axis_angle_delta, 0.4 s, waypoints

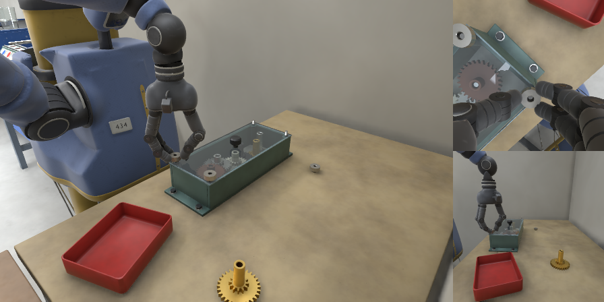R 481 -99 925, 1 -1 -100, -76 -65 0, 16, tips 0 -20 176, 15 18 178, -15 19 178. Base. Camera 1000 -501 1283, -58 65 -48, 74 67 0

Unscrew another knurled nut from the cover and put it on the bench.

position: -0.3 0.2 0.1; rotation: 0.00 0.01 1.00 45.8; gripper: 0.1; thumb: 0.0 1.1 -0.4; index: 0.0 -0.9 -0.3; middle: 0.0 -0.8 -0.3
base: 0.0 0.0 0.0
